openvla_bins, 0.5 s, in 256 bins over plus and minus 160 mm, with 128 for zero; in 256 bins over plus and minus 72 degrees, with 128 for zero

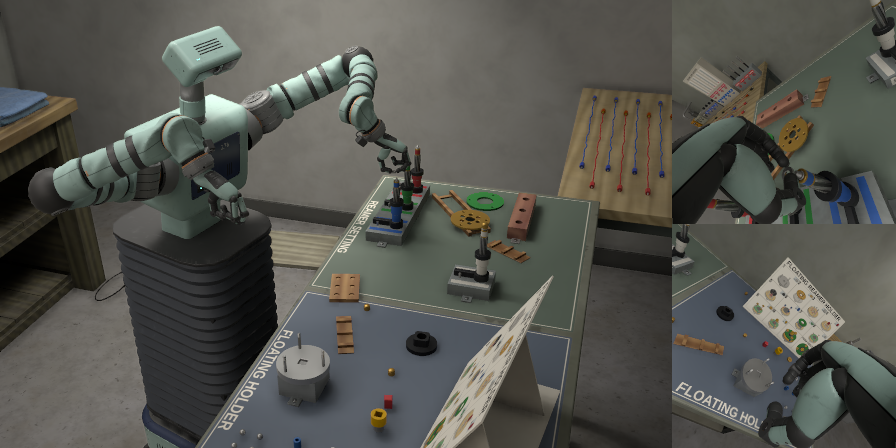R -214 -2 1543, 3 87 49, 82 25 -51, 14, tips 14 21 91, 14 58 92, 5 36 62. L 154 -133 2002, 3 87 49, -99 8 -9, 4, tips 15 -25 91, 15 -48 92, 5 -37 60. Base. Camera 1952, -3 -87 -49

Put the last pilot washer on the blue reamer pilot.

128 128 128 128 128 128 46 128 128 128 128 128 128 128 128 128 133 132 131 128 128 128 5 128 128 128 128 128 128 128 128 128 128 128 128
